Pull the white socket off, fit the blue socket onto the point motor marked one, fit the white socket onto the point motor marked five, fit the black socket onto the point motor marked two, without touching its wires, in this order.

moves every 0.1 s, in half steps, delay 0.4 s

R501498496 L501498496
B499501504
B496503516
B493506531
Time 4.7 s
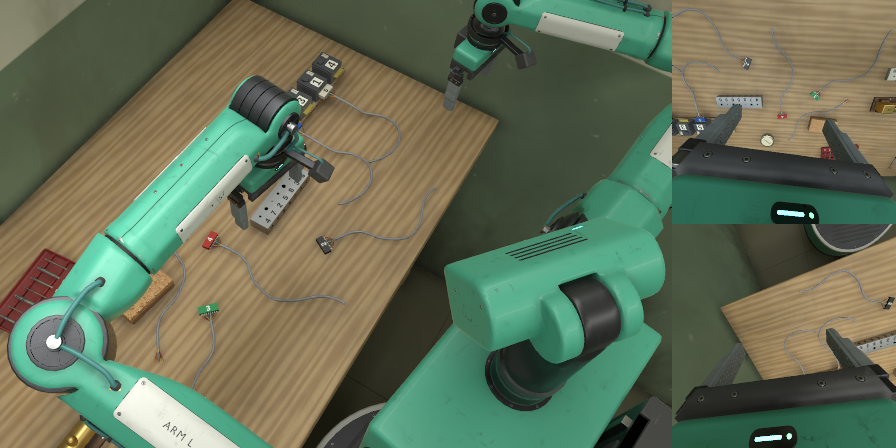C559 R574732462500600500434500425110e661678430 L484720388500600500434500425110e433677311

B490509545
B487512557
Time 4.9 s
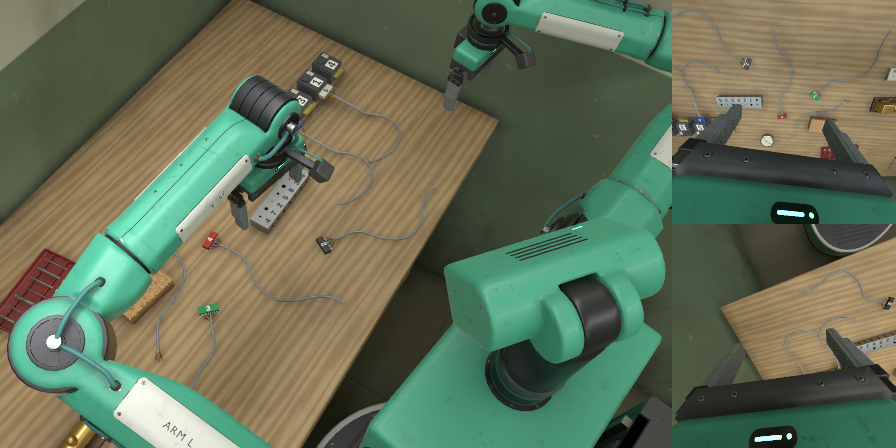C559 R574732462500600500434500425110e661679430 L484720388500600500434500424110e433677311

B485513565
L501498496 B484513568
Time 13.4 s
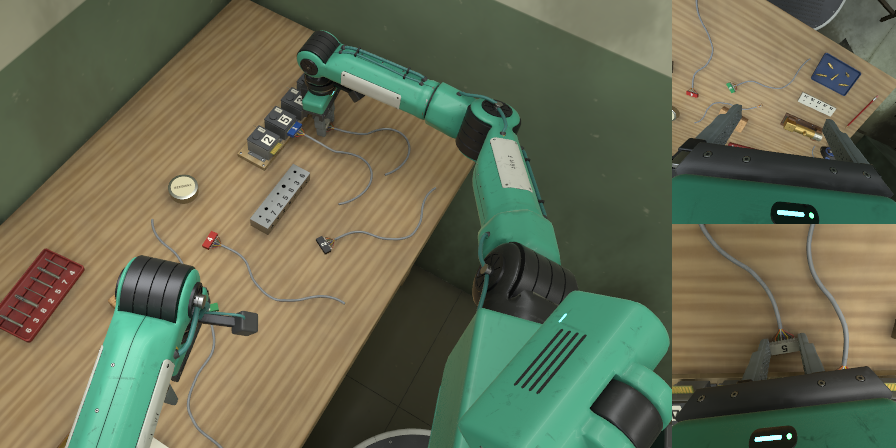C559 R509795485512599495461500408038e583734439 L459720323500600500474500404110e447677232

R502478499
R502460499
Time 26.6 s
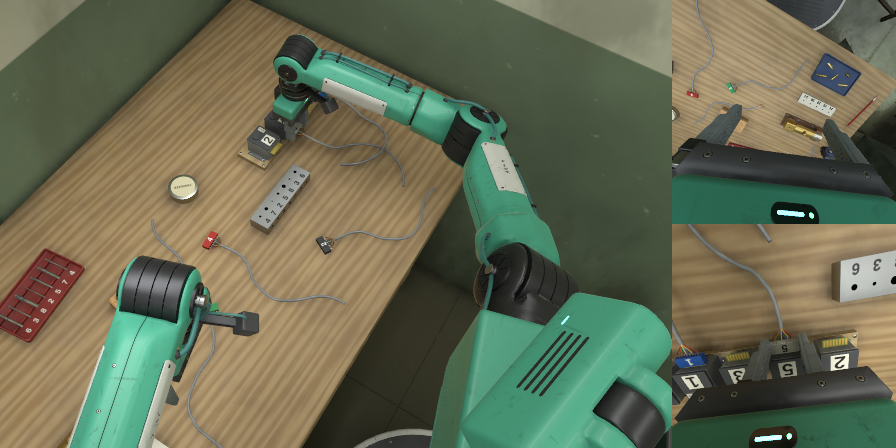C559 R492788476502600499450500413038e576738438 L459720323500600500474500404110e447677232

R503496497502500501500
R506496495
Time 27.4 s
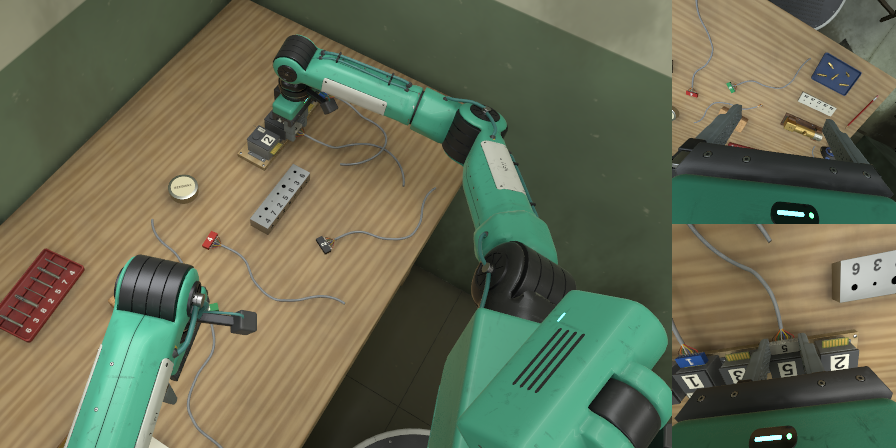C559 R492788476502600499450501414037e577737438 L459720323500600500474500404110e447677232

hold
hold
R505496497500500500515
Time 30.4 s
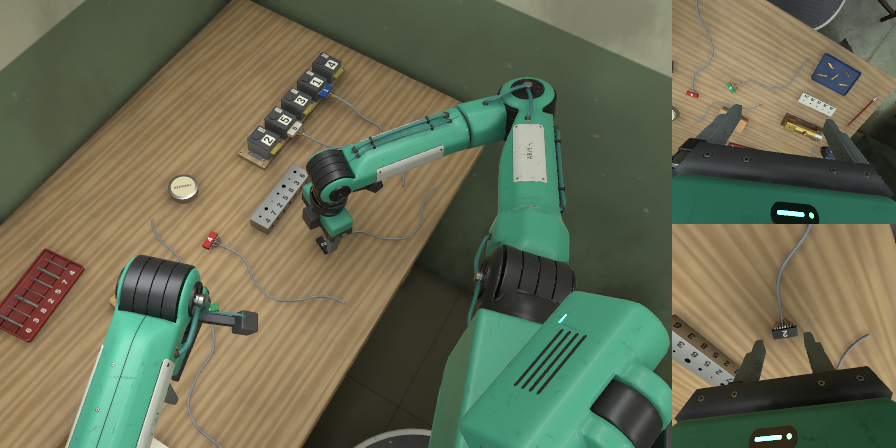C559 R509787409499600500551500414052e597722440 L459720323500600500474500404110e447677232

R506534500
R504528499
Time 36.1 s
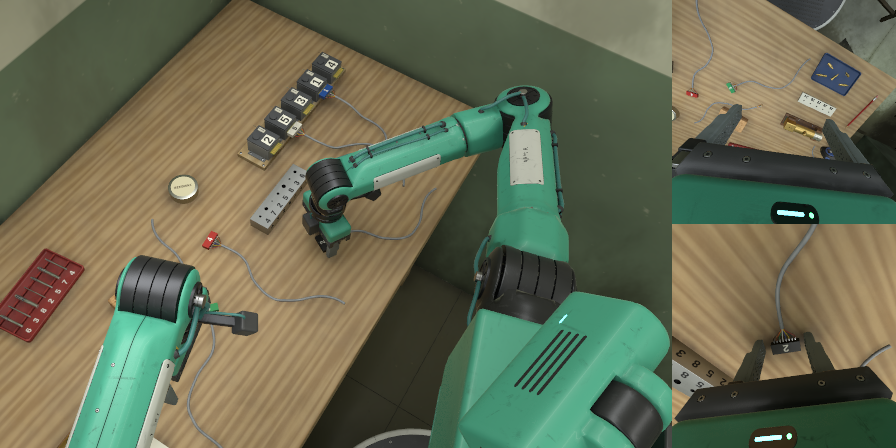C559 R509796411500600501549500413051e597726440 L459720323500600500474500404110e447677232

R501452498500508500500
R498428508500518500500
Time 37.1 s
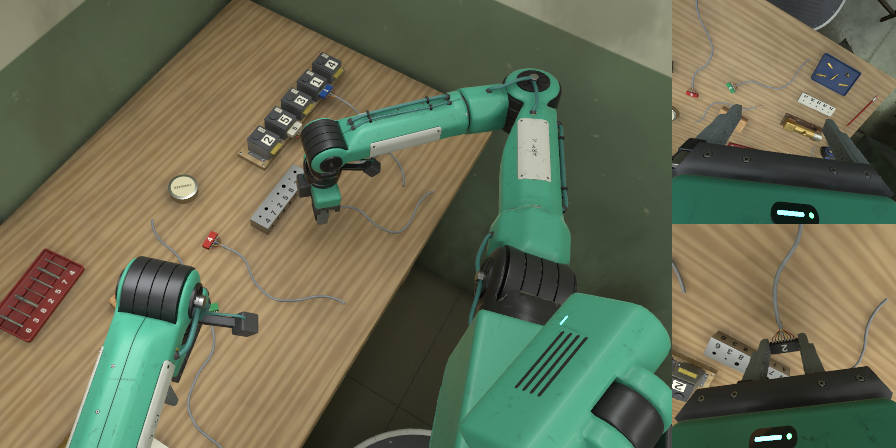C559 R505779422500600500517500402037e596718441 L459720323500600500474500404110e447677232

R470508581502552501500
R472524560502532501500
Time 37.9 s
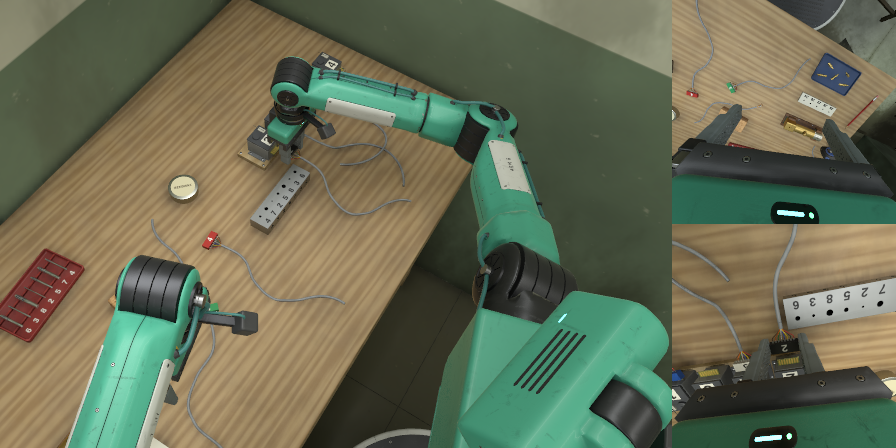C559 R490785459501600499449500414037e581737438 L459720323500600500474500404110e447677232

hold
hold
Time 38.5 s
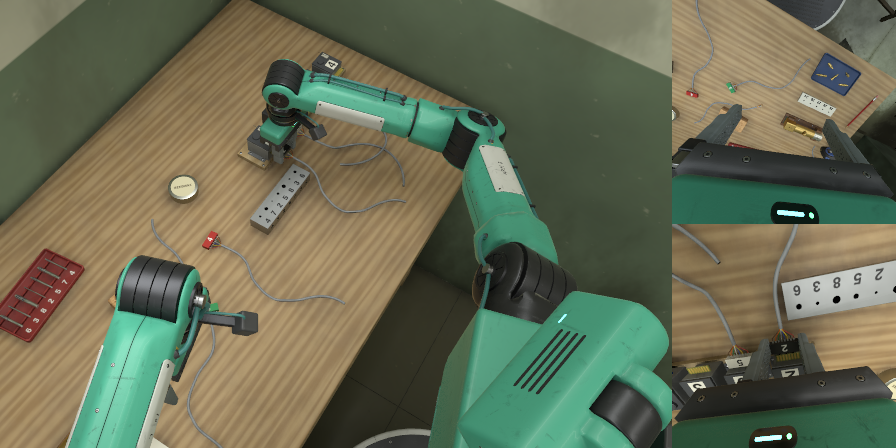C559 R487788461501600500449501414037e577740437 L459720323500600500474500404110e447677232

R493498504
R492498506
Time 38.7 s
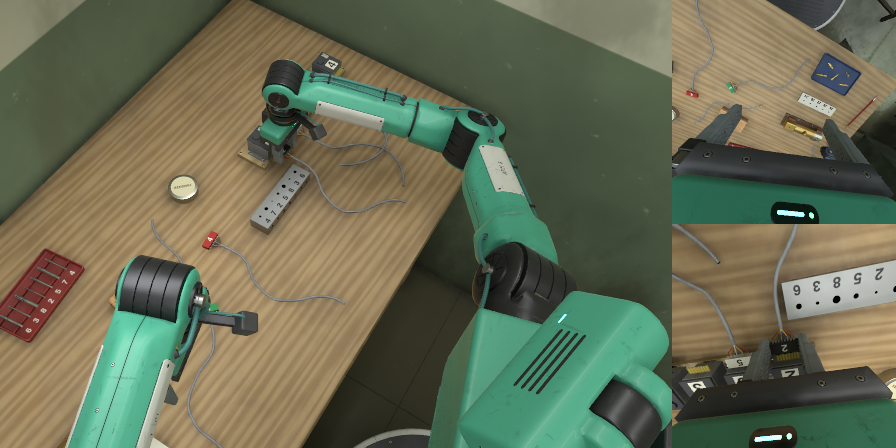C559 R486788461500600500449501414037e577740437 L459720323500600500474500404110e447677232

R488498507501500502500
R485498510503500505500
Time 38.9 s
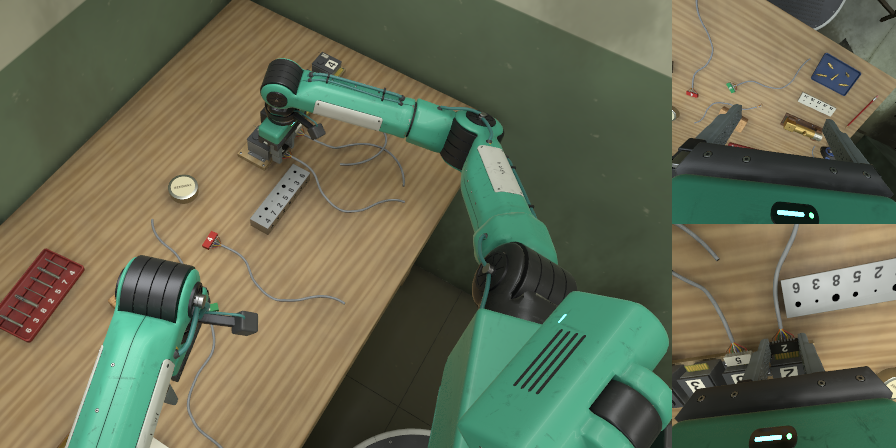C559 R486788461501600500450501414037e576740437 L459720323500600500474500404110e447677232

R482498511505500506500
R485498510
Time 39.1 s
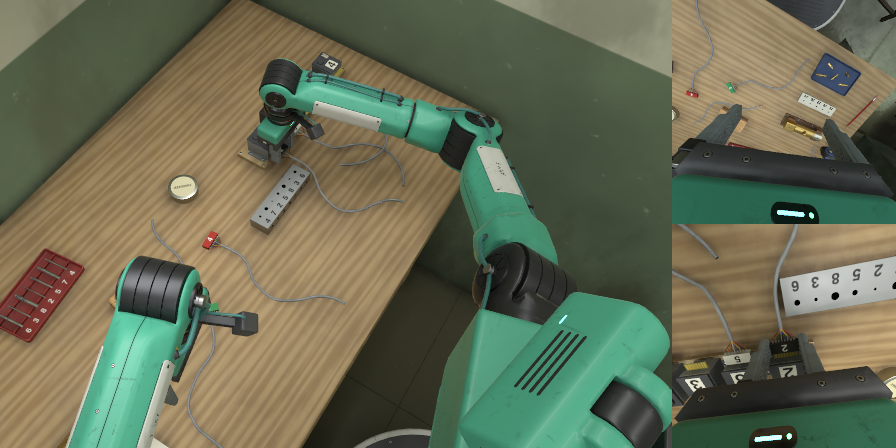C559 R485788461501600501450501414037e575740437 L459720323500600500474500404110e447677232

R485498510
hold
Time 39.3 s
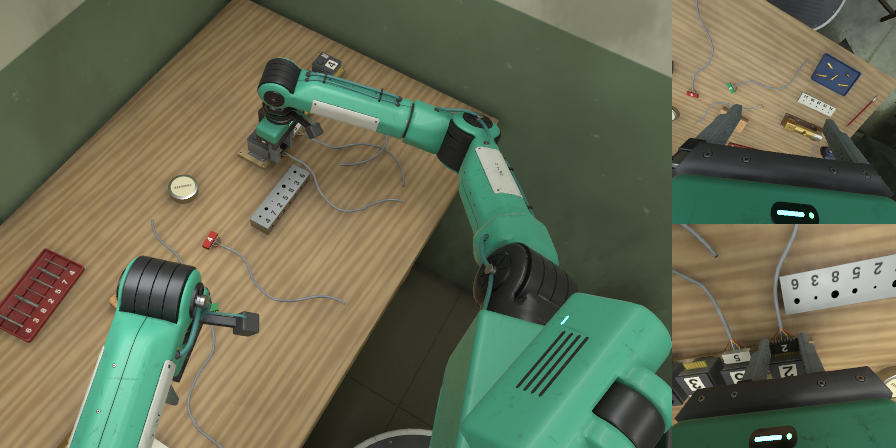C559 R485788461501600500450501414037e574741437 L459720323500600500474500404110e447677232

R492498506503500505500
R499498502503500503500
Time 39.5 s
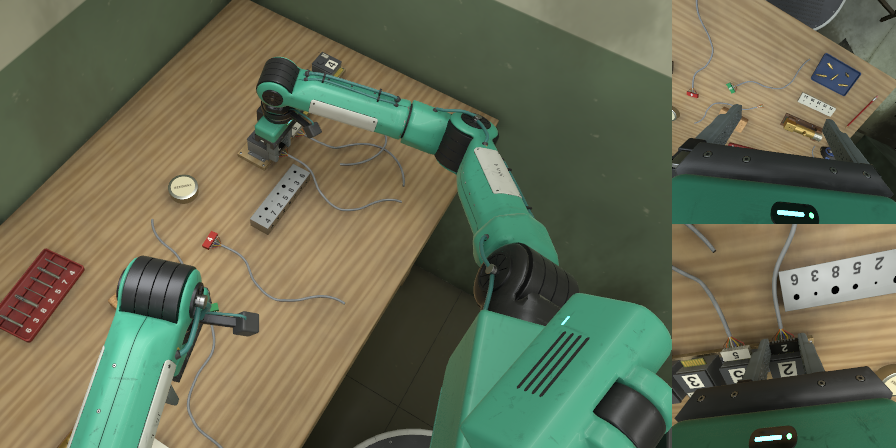C559 R484788462501600501450501414037e573741437 L459720323500600500474500404110e447677232

R502498499502500501500
R505498497
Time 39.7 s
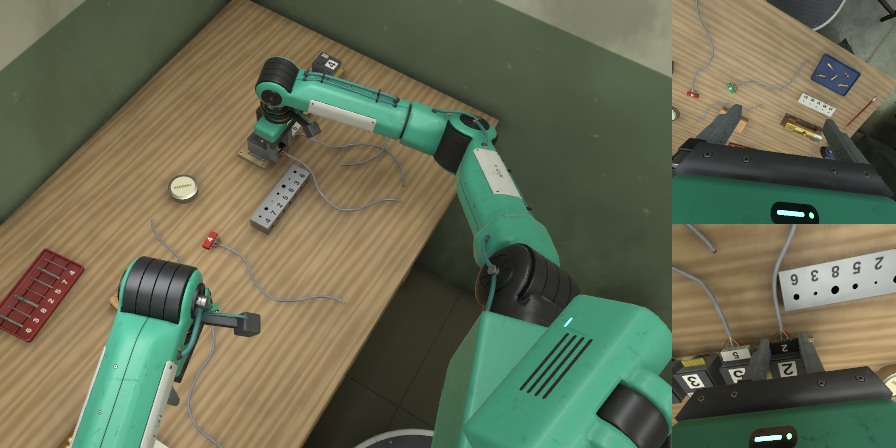C559 R484788462501600500450501414037e572742436 L460720323500600500473500404110e447678232

R506498495
R506498495500500500500
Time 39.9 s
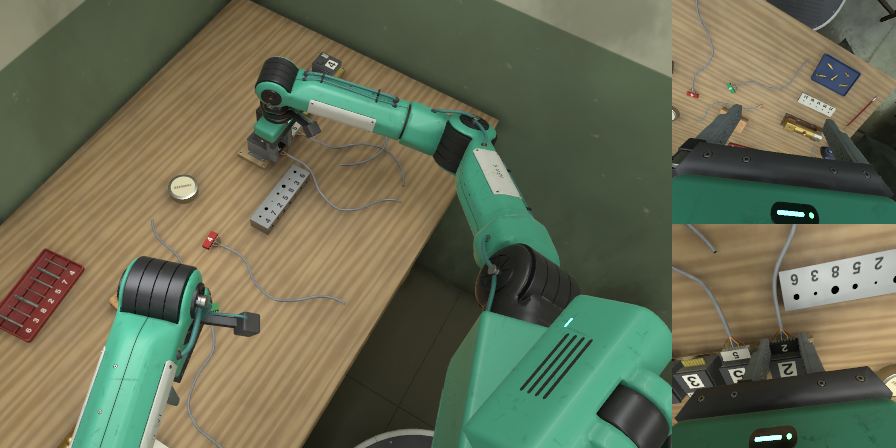C559 R484788462501600500450501414037e573741436 L459720323500600500474500404110e447678232

hold
hold
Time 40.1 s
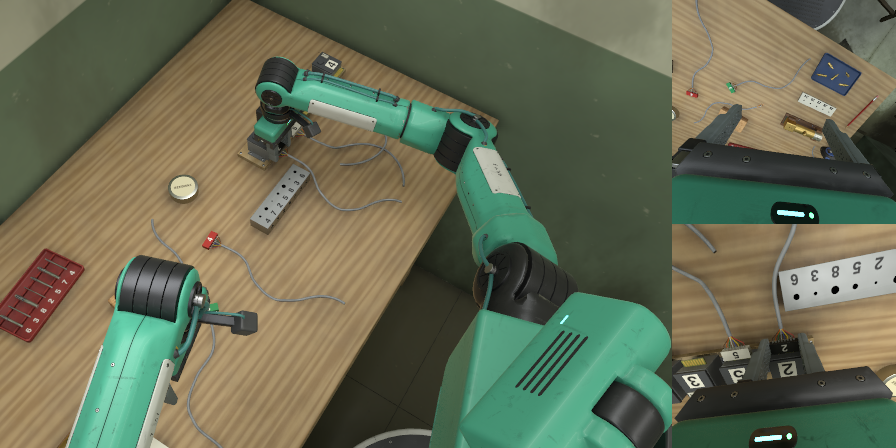C559 R484788462501600500450501414037e573741437 L459720323500600500474500404110e447678232

R503496497500500500500
hold
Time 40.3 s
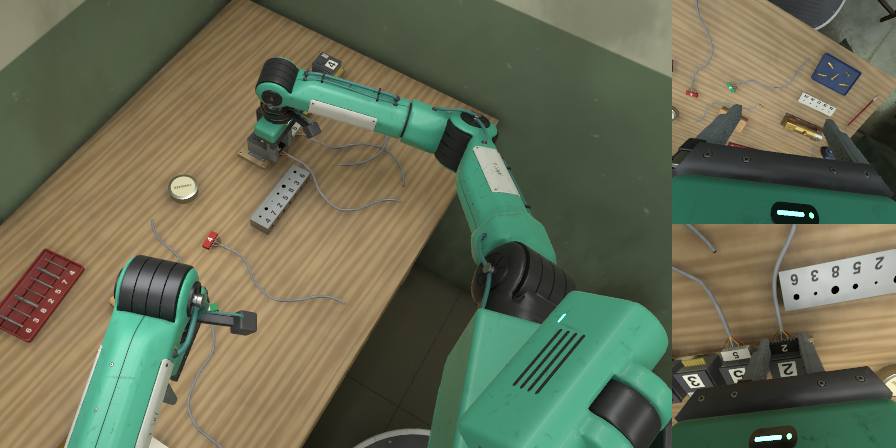C559 R484788462501600501450501414037e574741437 L459720323500600500474500404110e447677232

hold
hold
R505496497500500500515
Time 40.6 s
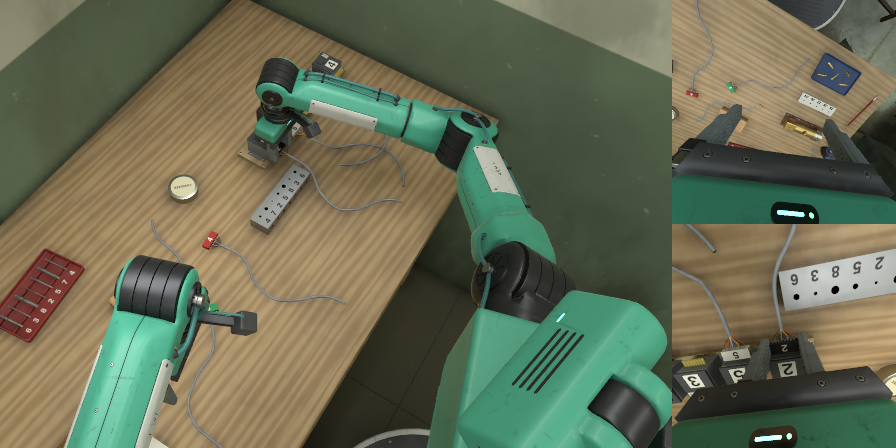C559 R484788462501600501450501414037e574741437 L459720323500600500474500404110e447677232

hold
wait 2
R501492498
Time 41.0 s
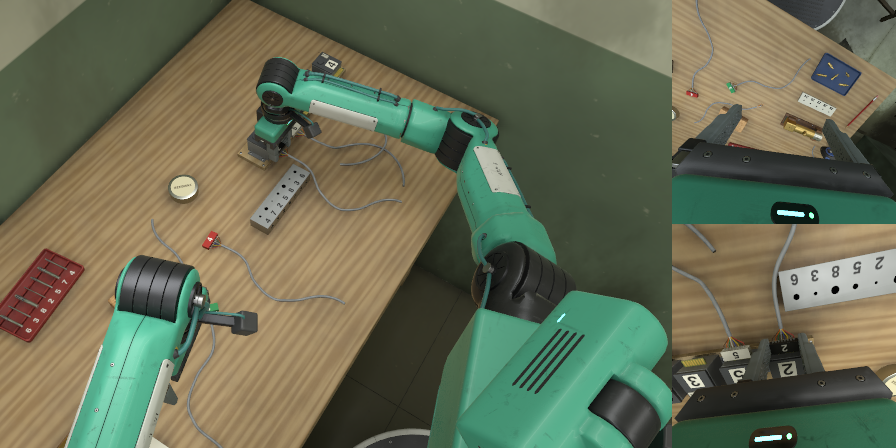C559 R484788462501600501450501414037e574741437 L459720323500600500474500404110e447677232

R503472497
R507450496
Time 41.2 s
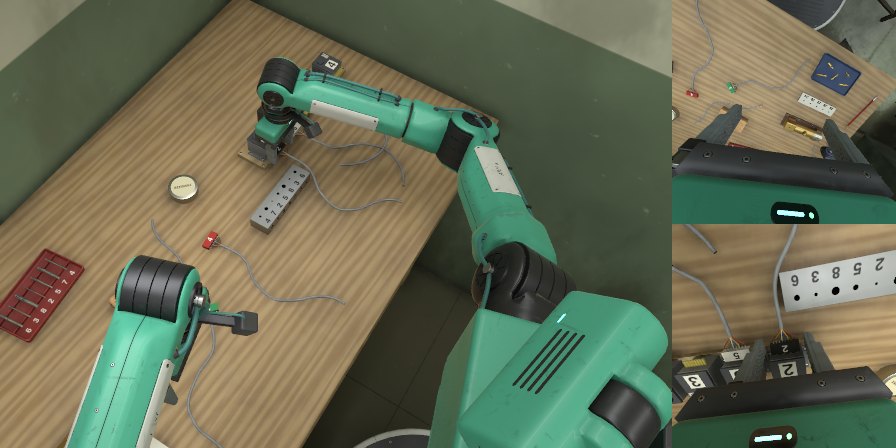C559 R484788462500600501450501414052e575741437 L459720323500600500474500404110e447677232

R510434495500500500503
R514426489498500499525
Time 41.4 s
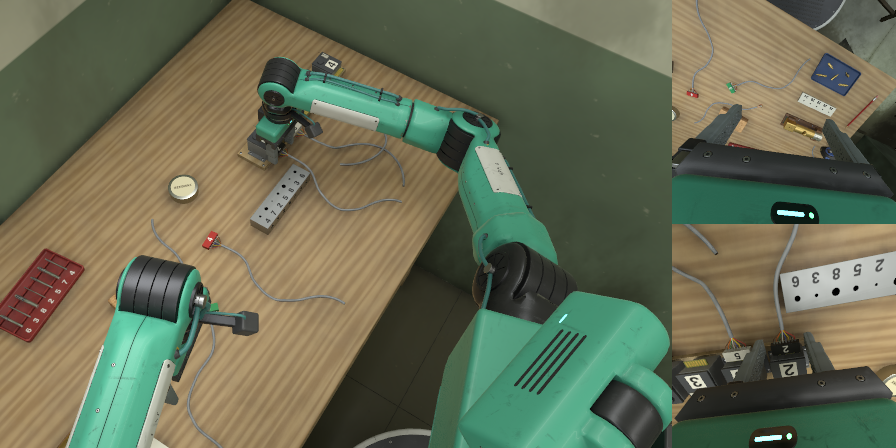C559 R485788462501600501450501414052e575741437 L459720323500600500474500404110e447677232

R524420482e513464512
R534420477500502500511e528446517
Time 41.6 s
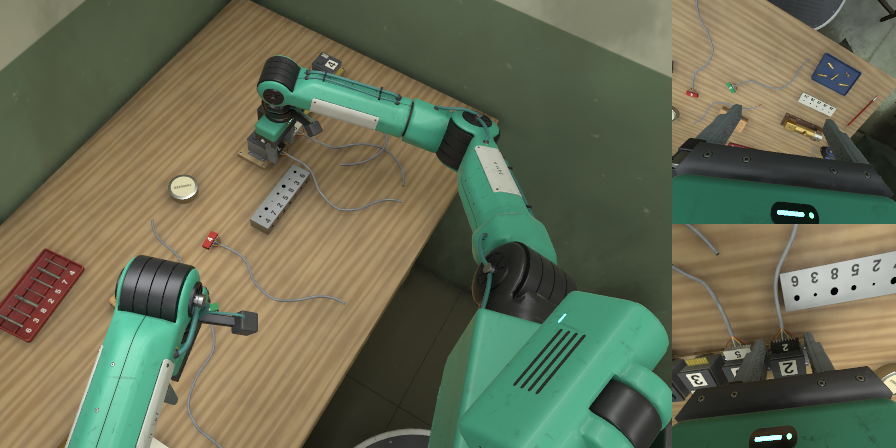C559 R485785462501600501450501414052e575740437 L459720323500600500474500404110e447677232

R531434480e530452513
R524456484
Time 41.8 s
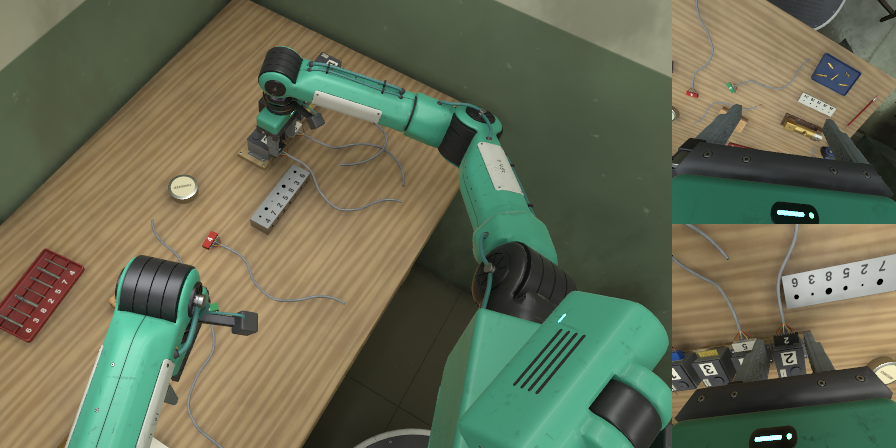C559 R485778461501600501450501414056e575737438 L459720323500600500474500404110e447677232

R511480491498500499500
hold
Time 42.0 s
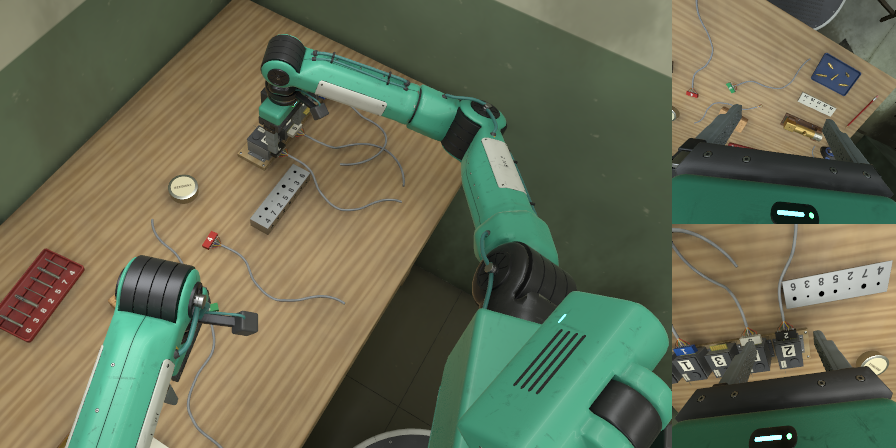C559 R488770460501600500449501414077e577733439 L459720323500600500474500404110e447677232

hold
hold
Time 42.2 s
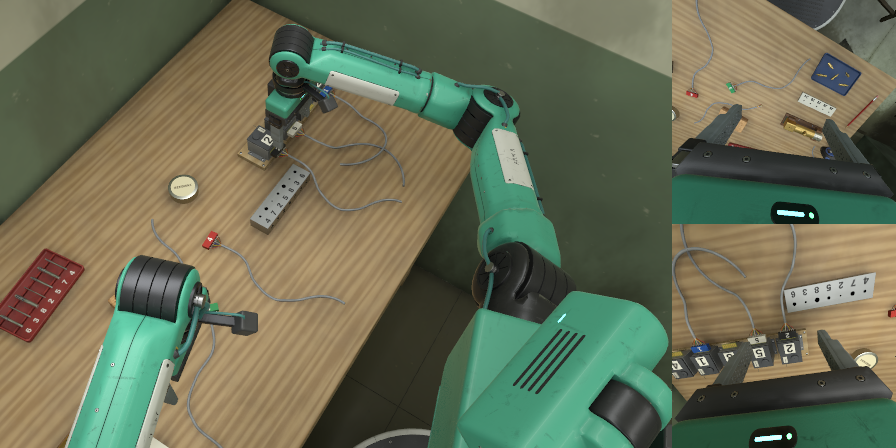C559 R491763458500600501449501414088e581727441 L459720323500600500474500404110e447677232

hold
hold
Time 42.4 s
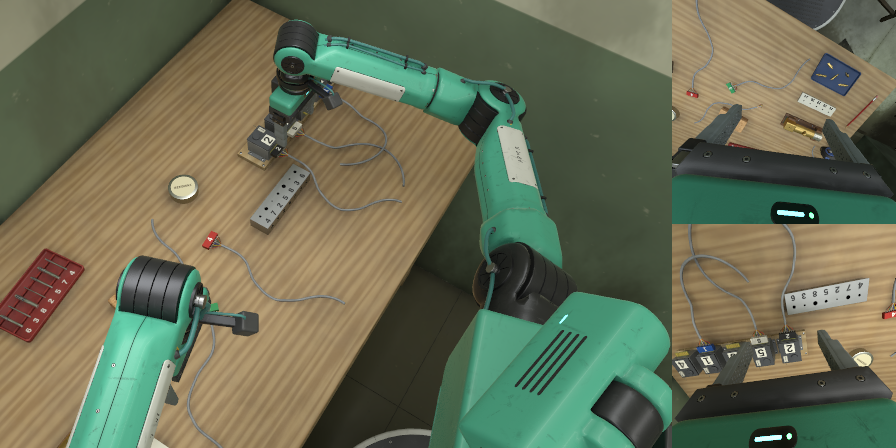C559 R492760457501600501449501414088e582726442 L459720323500600500474500404110e447677232

hold
R501498496
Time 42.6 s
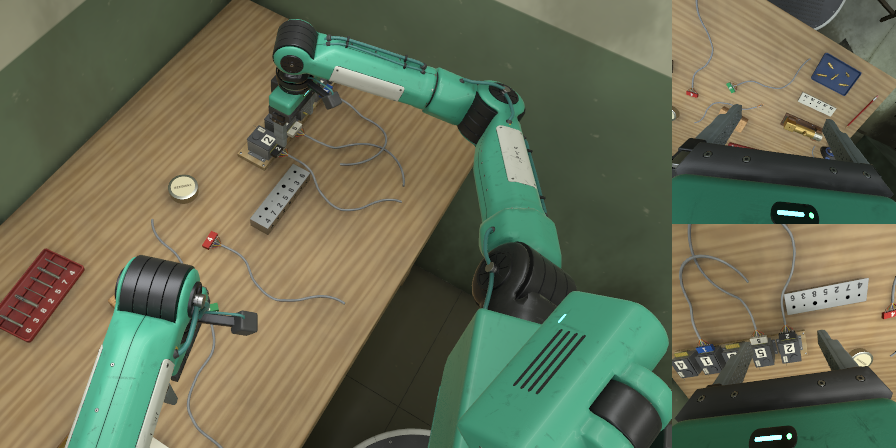C559 R492760457501600500449500414088e582726441 L459720323500600500474500404110e447677232

hold
hold
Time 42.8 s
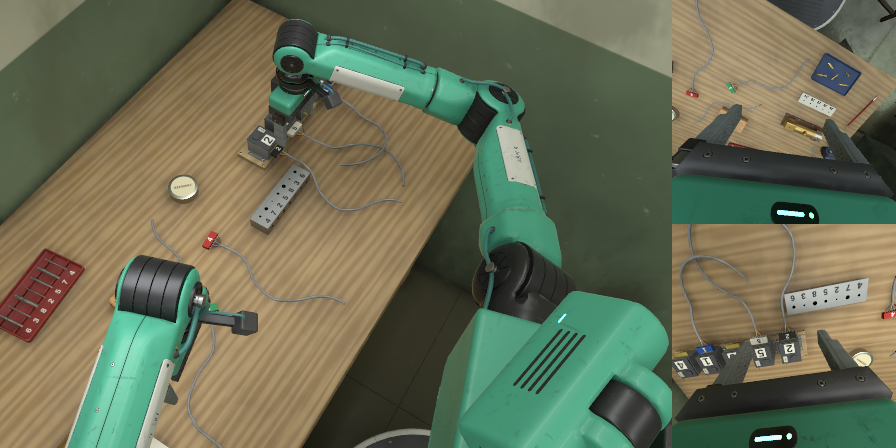C559 R492760457501600500449500414088e582726441 L459720323500600500474500404110e447677232

hold
hold
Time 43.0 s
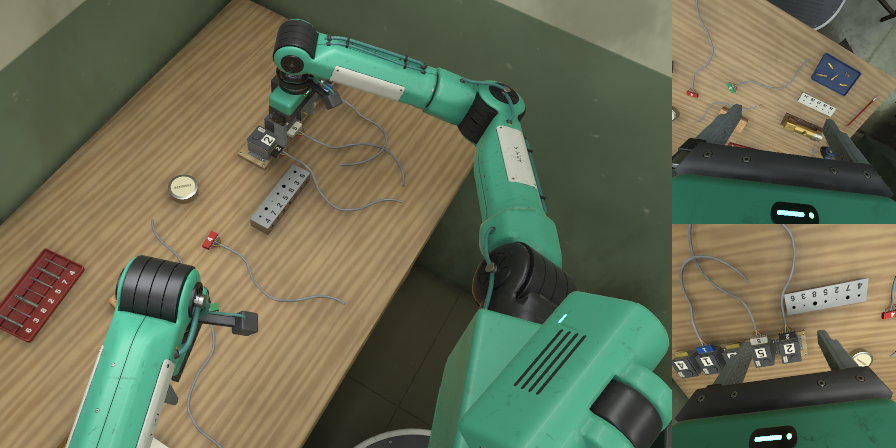C559 R492760457501600500449500414088e582726441 L459720323500600500474500404110e447677232

hold
hold
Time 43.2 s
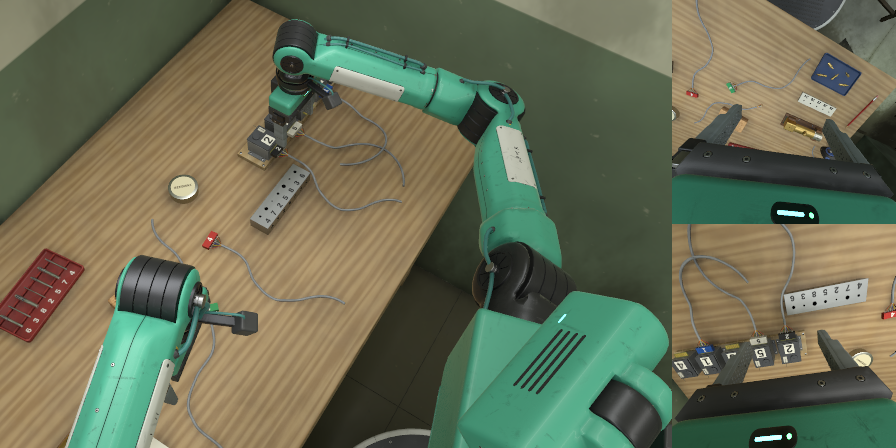C559 R492760457501600500449500414088e582726441 L459720323500600500474500404110e447677232

hold
hold
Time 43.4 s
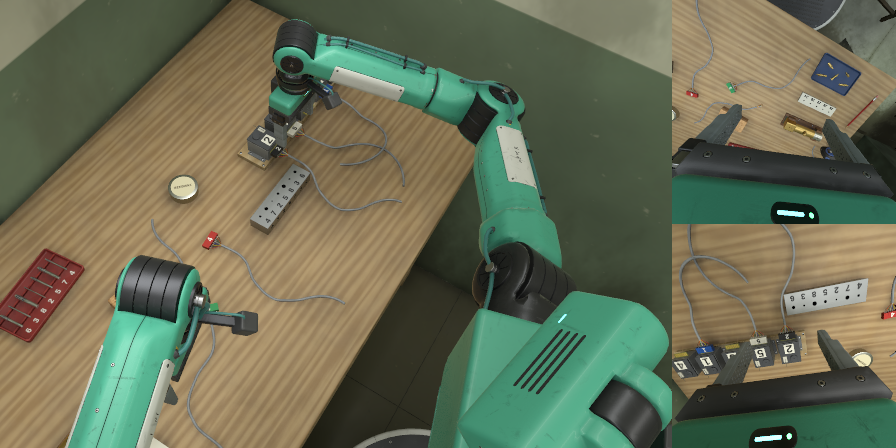C559 R492760457501600500449500414088e582726441 L459720323500600500474500404110e447677232

hold
hold
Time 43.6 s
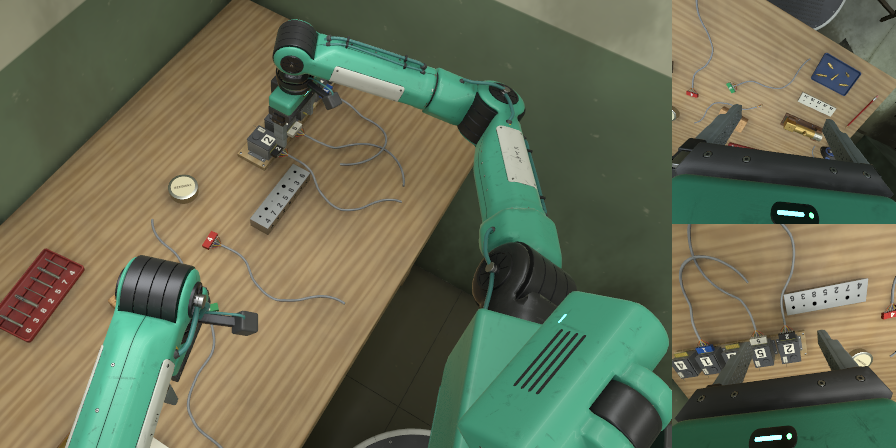C559 R492760457501600500449500414088e582726441 L459720323500600500474500404110e447677232

done
